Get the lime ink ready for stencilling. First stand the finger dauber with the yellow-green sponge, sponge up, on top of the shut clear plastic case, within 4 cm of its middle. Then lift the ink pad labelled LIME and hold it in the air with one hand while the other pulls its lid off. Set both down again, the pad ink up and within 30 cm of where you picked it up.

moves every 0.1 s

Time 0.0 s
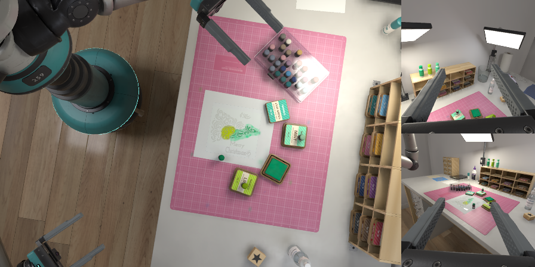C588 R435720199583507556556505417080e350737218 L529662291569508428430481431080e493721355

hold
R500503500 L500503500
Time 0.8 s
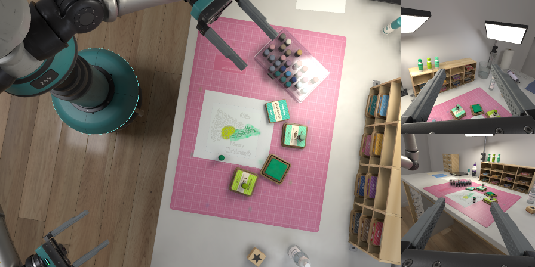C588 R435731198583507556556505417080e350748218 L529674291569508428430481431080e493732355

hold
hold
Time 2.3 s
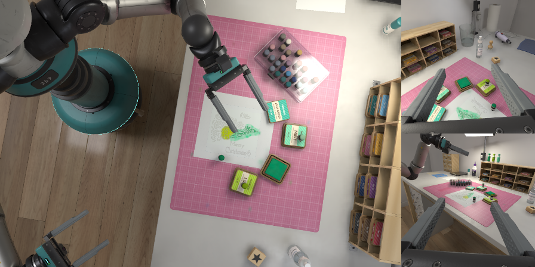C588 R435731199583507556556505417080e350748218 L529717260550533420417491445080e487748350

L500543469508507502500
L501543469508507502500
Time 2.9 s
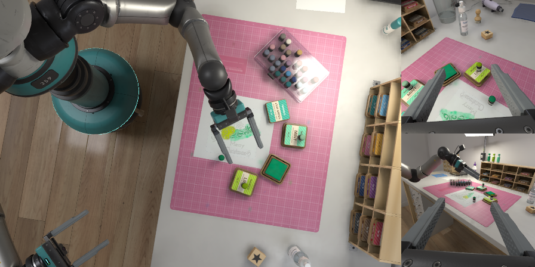C588 R435731199583507556556505417080e350748218 L529746240535550421409497458080e487750341

L501538474507507501500
L500532478506506501500
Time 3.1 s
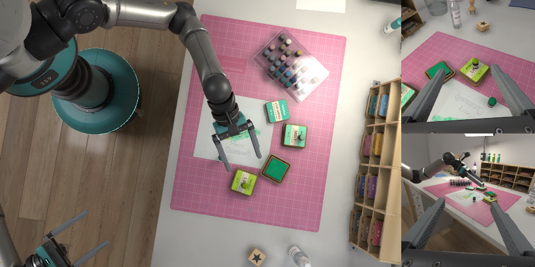C588 R435731199583507556556505417080e350748218 L529752235532553421408498462080e488751337

L500524483504504500500
L500513491502502500500
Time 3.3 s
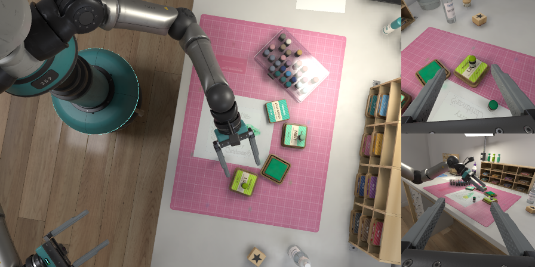C588 R435731199583507556556505417080e350748218 L529760229528557423406500466080e487752333

L500504498
hold
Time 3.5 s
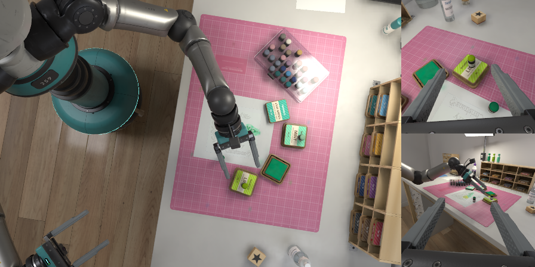C588 R435731198583507556556505417080e350748218 L529761229527557423406500467080e487752332

hold
hold
hold
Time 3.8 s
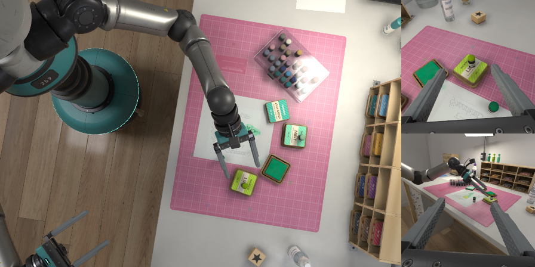C588 R435731199583507556556505417080e350748218 L529761229527557423406500467080e487752333

L502506487501500500462
L504512474
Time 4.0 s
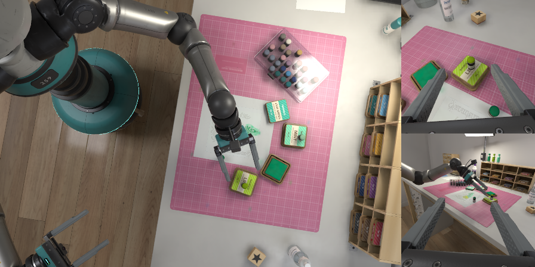C588 R435731199583507556556505417080e350748218 L529762227527558423406500467080e487752330

L506517472500500500500
L506518477
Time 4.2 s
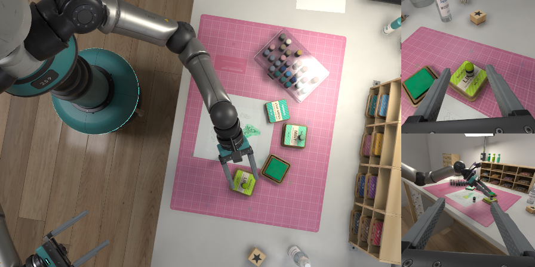C588 R435731199583507556556505417080e350748218 L531767219527558423406500467057e487753324

L505516484
L503511489
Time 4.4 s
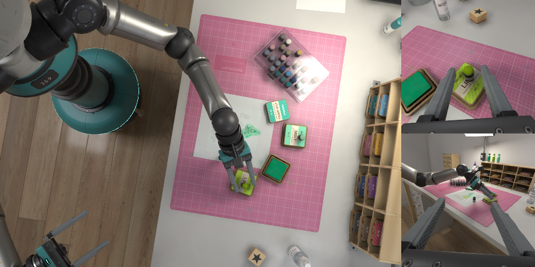C588 R435731198583507556556505417080e350748218 L532769216527558423406500467044e486753321

L502505495
hold
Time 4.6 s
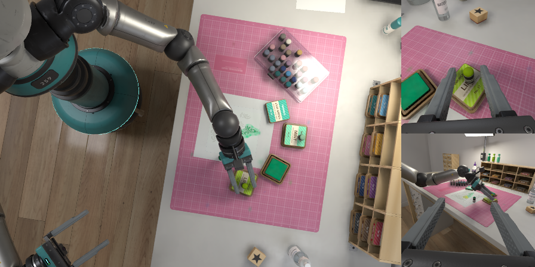C588 R435731199583507556556505417080e350748218 L532770215527558423406500467042e486753319

hold
hold
L500500500500500500471
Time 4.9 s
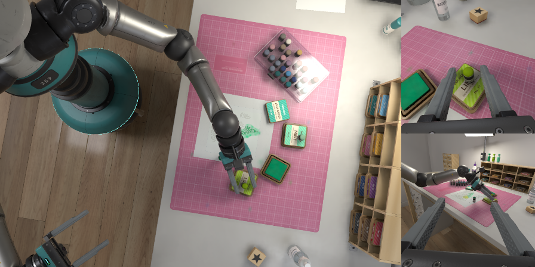C588 R435731199583507556556505417080e350748218 L532770215527557423406500467041e486753319

hold
hold
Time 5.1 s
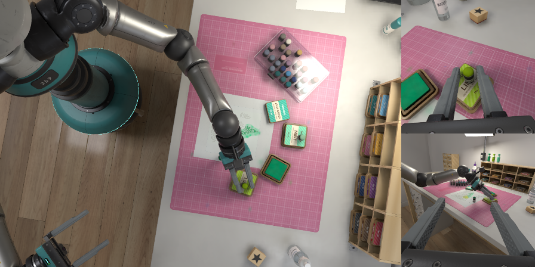C588 R435731199583507556556505417080e350748218 L532770215527558423406500467024e486753319

hold
hold
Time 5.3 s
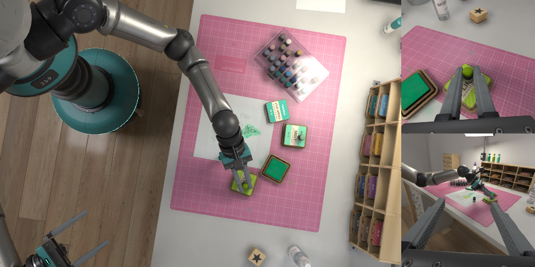C588 R435731199583507556556505417080e350748218 L532770215527558423406500467016e486753319

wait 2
L500500501500500500496
hold
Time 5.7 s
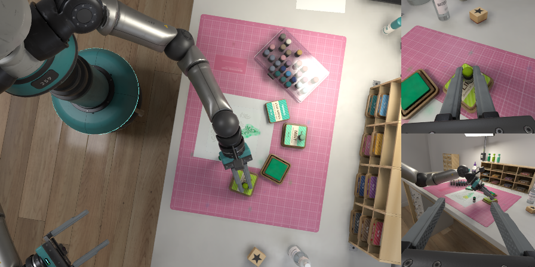C588 R435731199583507556556505417080e350748218 L532770215527557423406500467016e486753319

L500500500
hold
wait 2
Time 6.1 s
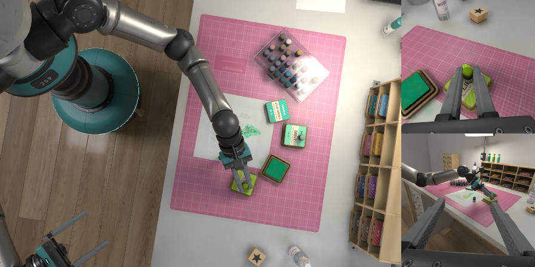C588 R435731199583507556556505417080e350748218 L532770215527558423406500467016e486753319

R513505503499504501500 L501486504500500500504
R527510507498508503500 L504473510500499500500
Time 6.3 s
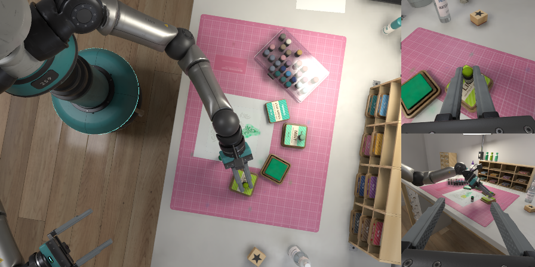C588 R439733199585508553552505415080e350749218 L533766216528557423406500467016e486752320

R537513510497510504500 L510469523500496500500
R543514510497512505500 L514473534500492500500e506495520
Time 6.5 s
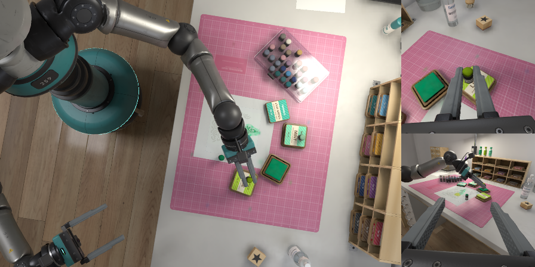C588 R448736202588512546545504411080e351751220 L535760222531557424407500463016e488750323

R546516510497513505500 L518483543500489500500
R546516510497514505500 L520493548500487500500
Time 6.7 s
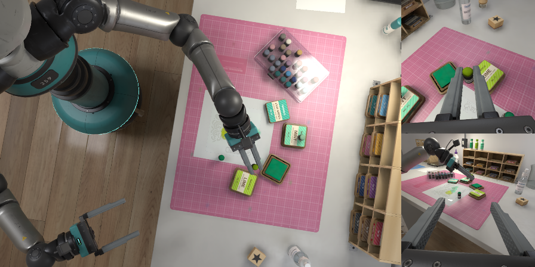C588 R458739204592517537536504407080e354753221 L539757232537557427411500454016e489750329

R545516510497514506500 L521499550500486500500
R546516511497514506500 L521500550500486500500
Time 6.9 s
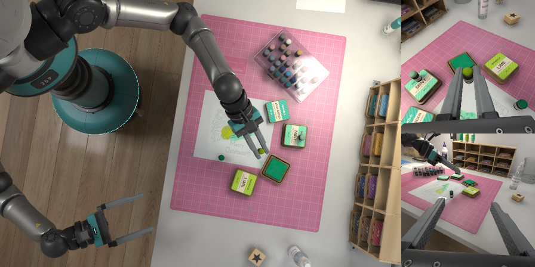C588 R468743206594522527526503404080e357754222 L544757243545557432416500445016e488750337

R546515510498514506500e525505506 L521500549500486500500
R545516511498514506500e530505508 L521500550500486500500
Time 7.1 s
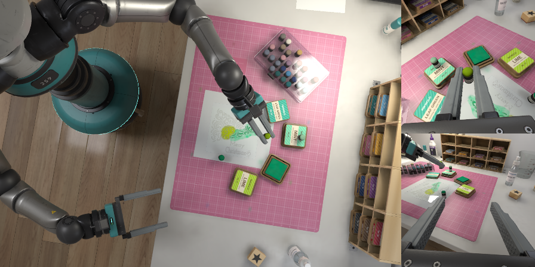C588 R476745208595526519519503402080e362755223 L548757251550557435421500439016e487750344

R545516511498513506500e534504509 L521500551500486500500e491500526
R545516510498514506500e538503513 L521499551500486500500e490501523
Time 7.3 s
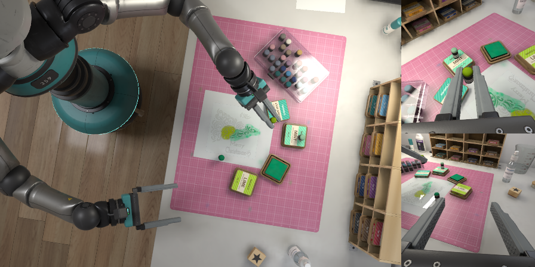C588 R488750211595531507507502400080e369756225 L554757265558557442430500429016e485750350

R545516510499514507500e542503518 L521500551501486500500
R545516510500514507500 L521500551501486500500
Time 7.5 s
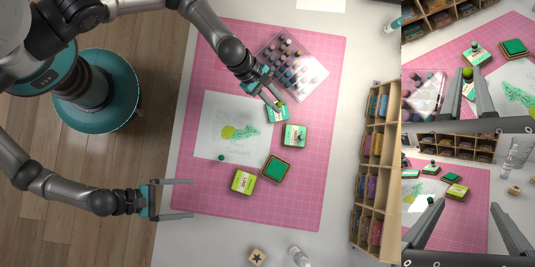C588 R498753213593536497497502400080e378757229 L558757277564558449438500422016e483750355

R545517510500514507500 L521501551500486500500
R543517510500514507500 L520501551500486500500
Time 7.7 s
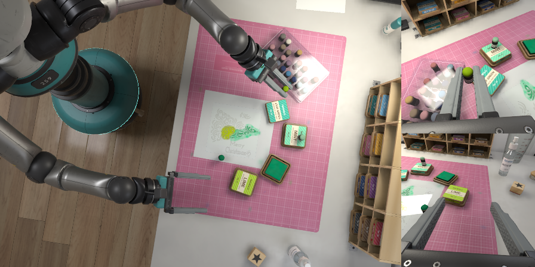C588 R508756216591540488486501401080e389756234 L563757288569557456446500416016e481750359

R541516510500513507500 L519504547500487500500
R538515510501512506500e537478513 L517510541500489500500
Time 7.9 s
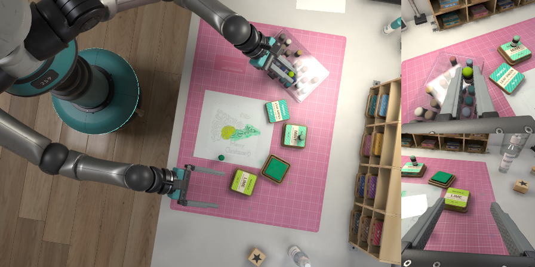C588 R517760218587544480478501403080e398754240 L567758298573558462454500411016e479751362

R532513509501510505500e528467495 L512516531500492500500
R526511505501509504500e524463492 L507519520
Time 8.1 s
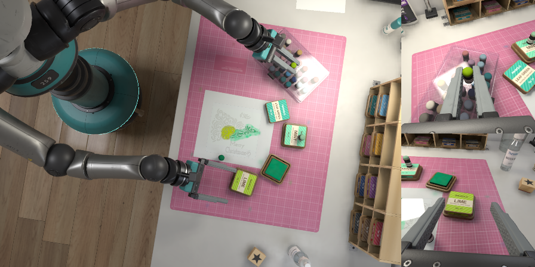C588 R522762220585547476472501404080e405747239 L569761303574557465458500409016e476752363

R519509502501507503500e521469498 L504517511501498500500
R513506502500505503500e517479505 L503513506
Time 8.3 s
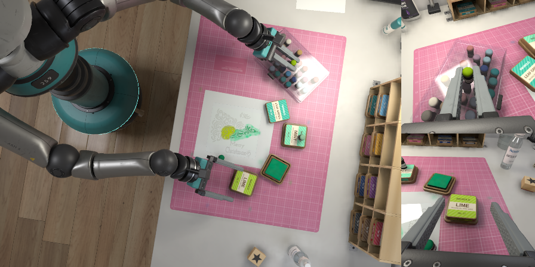C588 R527764221582549471466500406080e409740239 L570765306575558467460500409016e475753363

R507503501e510489505 L501507502
hold
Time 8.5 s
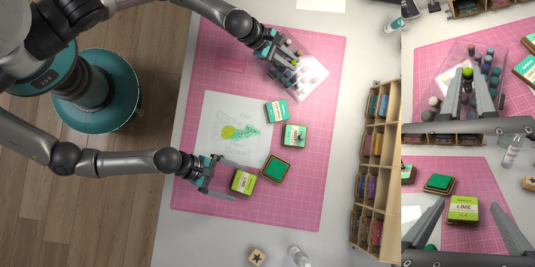C588 R528764221581550469465499406080e412737240 L570766306575557467460500409016e474754363

hold
hold
L500501500500500500520
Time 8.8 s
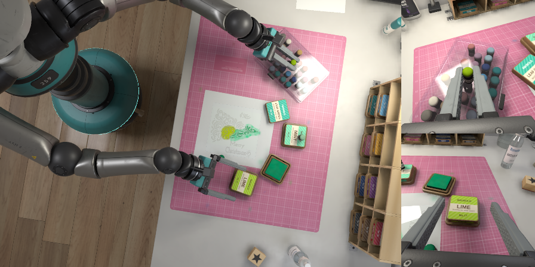C588 R528764221581550470465500406080e412737240 L570766306575557467460500409016e474754363

hold
hold
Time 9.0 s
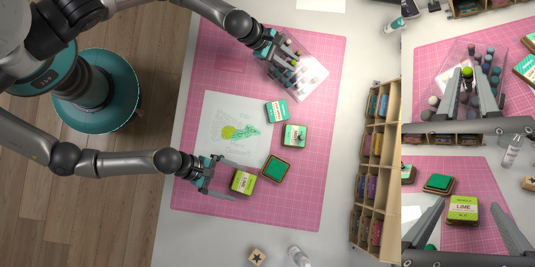C588 R528764221581550470465500406080e412737240 L570767306575558467460500409026e474754363

hold
hold
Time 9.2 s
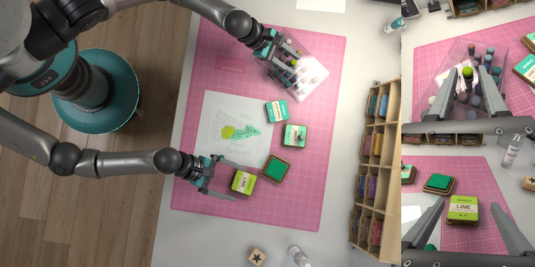C588 R528764221581550470465500406080e412737240 L570767306575557467460501409036e474754363

hold
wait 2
R507510500501500500500 L495489502500500500540
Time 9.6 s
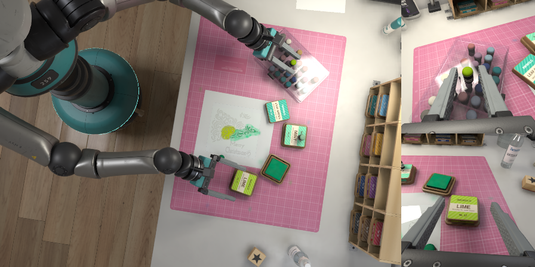C588 R528764221581550470465500406080e412737240 L570766306575557467460501409036e474754363

R513520500e513489512 L491479504500500500540
R512522501e514488513 L490477504500500500540
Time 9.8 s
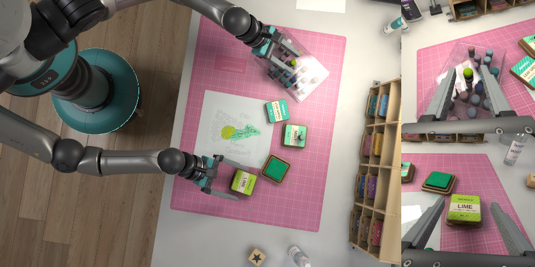C588 R531769221581550470465500406080e415735243 L568762307575557467460500409046e474753365

R507519499e510491513 L491480503500500500534
R503516500e507495510 L493484503
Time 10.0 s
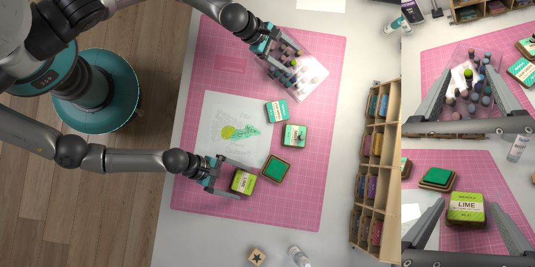C588 R533773221581550470465500406080e418733246 L566757308575557467460500408064e474752366

R501511500 L496490502
L498495501
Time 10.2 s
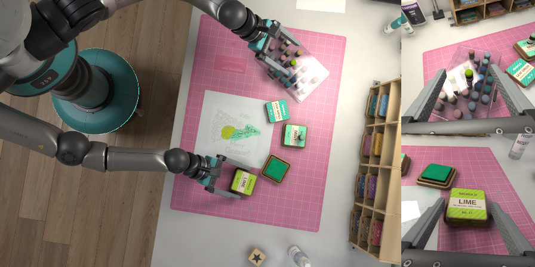C588 R533776221581550470465500406080e418733247 L565755309575557467460500408080e474751366

hold
hold
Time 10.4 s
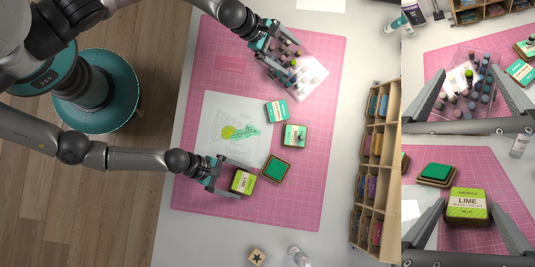C588 R533776221581550470465500406080e419733248 L565754309575557467460501409080e474751366

hold
R500500500500500500485
hold
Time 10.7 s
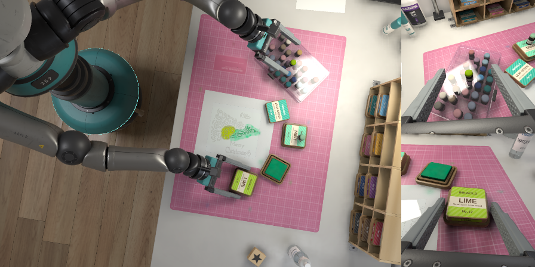C588 R533776221581550470465500406076e419733248 L565755309575557467460501409080e475751366

hold
hold
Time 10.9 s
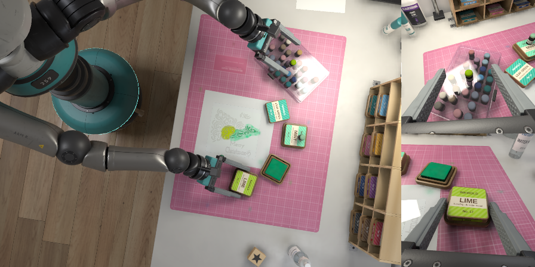C588 R533776221581550470465500406074e419733248 L565755309575557467460501409080e475751366

hold
hold
R499488502e496496488 L493497491500505500500
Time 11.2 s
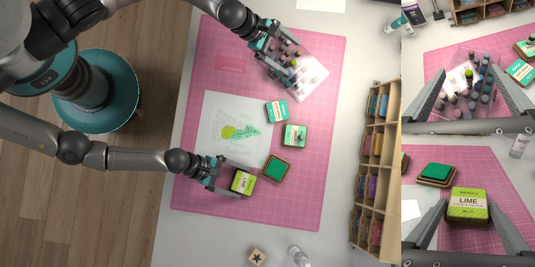C588 R533776221581550470465500406074e419733248 L565755309575557467460501409080e475751366

R498475504500499500500e492490478 L486494480500510500500
R494469509498496501500e490487473 L480491473500514500500
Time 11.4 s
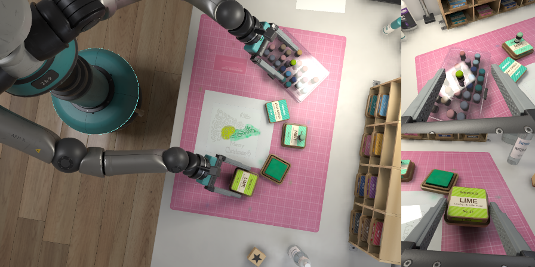C588 R532769222581550471466500406074e417731243 L561753303572557460451500413080e475751367

R491469516496492501500e487489472 L477490470500516501500
R490475520495489501500e485491475 L474489467501517501500
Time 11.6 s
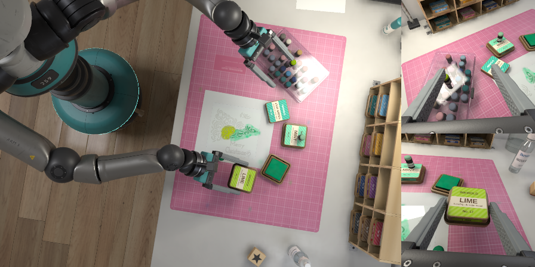C588 R530762226583550475473496404074e414728237 L556750296566558452440500420080e475750367

R489483521494487501500 L474489467501517500500
R490489521493486501500 L474489467500518500500
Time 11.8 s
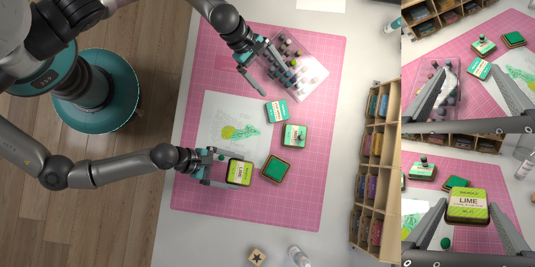C588 R528759231585549481483491402074e411727232 L550748289559558444430501428080e477748367

R489493521493485501500 L474489467500518501500
R490494521493485501500 L473489467500518501500
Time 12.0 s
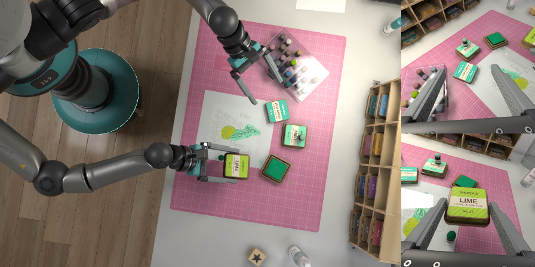C588 R526758234586549486491487401074e408726229 L546746284552559438423500436080e479746367

R490496520493486501500 L473489467500518500500
R490497519494487500500 L473489468500518500500
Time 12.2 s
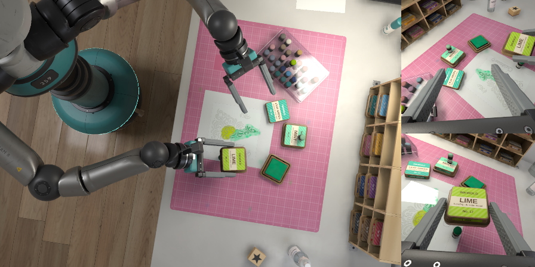C588 R523757240587549494504480402074e406725226 L538743275541559430414501449080e482743366

R491497516494489500500 L474489468500517500500
R493496514495490500500 L473490467500518500500
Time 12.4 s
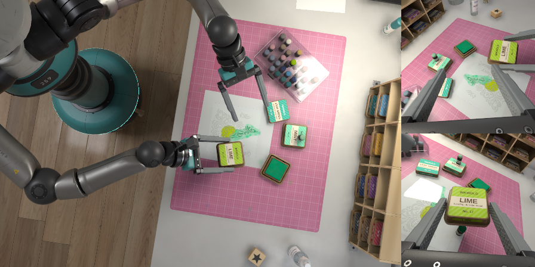C588 R521756243587549499512476404074e404724224 L532741268532559426408501461080e485740364

R495497511496493500500 L473492467500518501500
R497499506498496500500 L475499466500515501500
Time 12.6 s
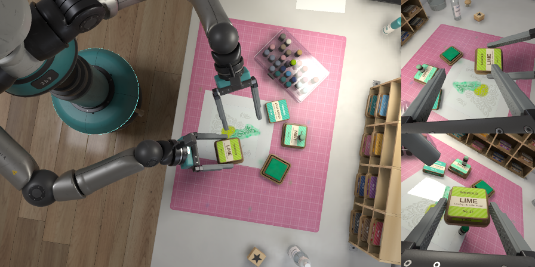C588 R520756246587549502517474405074e404722223 L526740260521559422404500474080e488736362

L479507465500512500500
L485513471499507500500
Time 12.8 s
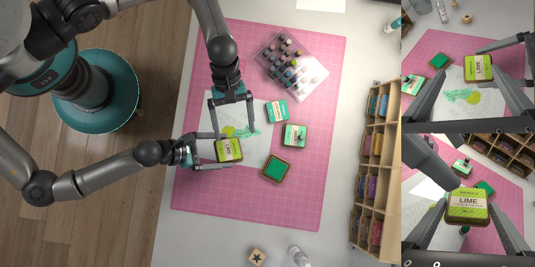C588 R520756246587549502517473405074e403722223 L522742253515559421402500481080e491733359

L493514480
L497510489
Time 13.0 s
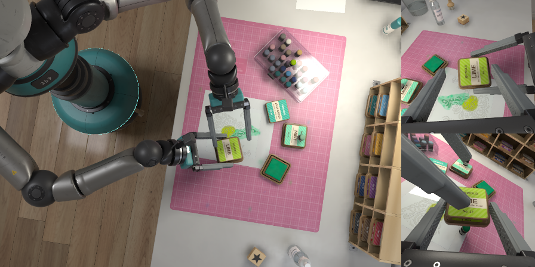C588 R520756246587549502517474405074e403722223 L520745249514559420402500482080e492735356

L499503496500500500500
hold
